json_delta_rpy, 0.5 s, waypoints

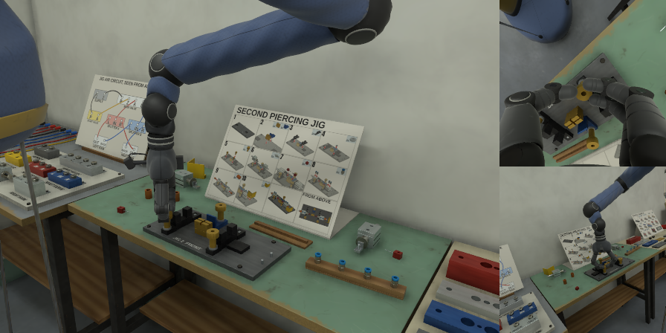R 508 -164 60, 0 0 -100, 91 41 -1, 13, tips 0 -20 158, 15 9 156, -15 21 161. Base. Camera -317 -604 521, 91 25 -34, 27 -96 2

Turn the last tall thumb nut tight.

{"arm": {"position": {"x": 0.7, "y": -0.6, "z": -0.1}, "rotation": {"roll": -0.1, "pitch": 0.0, "yaw": -10.8}, "grip": 0.00, "thumb": {"thumb_x": 0.0, "thumb_y": 15.3, "thumb_z": -9.0}, "index": {"index_x": 0.0, "index_y": -2.8, "index_z": -0.5}, "middle": {"middle_x": 0.0, "middle_y": -20.8, "middle_z": -12.3}}, "base": {"forward": 0.0, "left": -0.1, "turn_left": 0.0}}
